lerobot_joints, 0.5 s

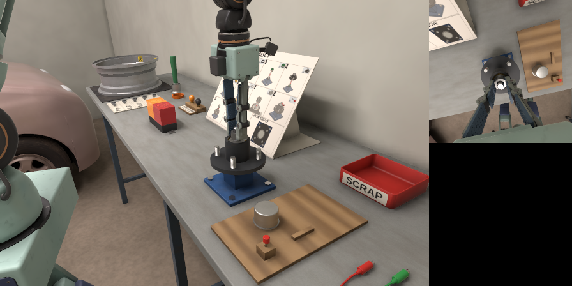R joints -51 24 -35 103 16 58 172, 463 186 155, 0 0 -100, 31 -95 0, 26. Torso joints 351. Camera 301 -425 415, 16 89 -42, 98 -20 -6
{"j1.pos": -50.9, "j2.pos": 24.2, "j3.pos": -34.8, "j4.pos": 102.7, "j5.pos": 16.1, "j6.pos": 58.0, "j7.pos": 171.5, "grip.pos": 19, "t1.pos": 350.9}

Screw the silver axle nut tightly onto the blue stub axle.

{"j1.pos": -50.8, "j2.pos": 24.1, "j3.pos": -34.8, "j4.pos": 102.9, "j5.pos": 16.0, "j6.pos": 57.9, "j7.pos": 171.6, "grip.pos": 29, "t1.pos": 350.9}
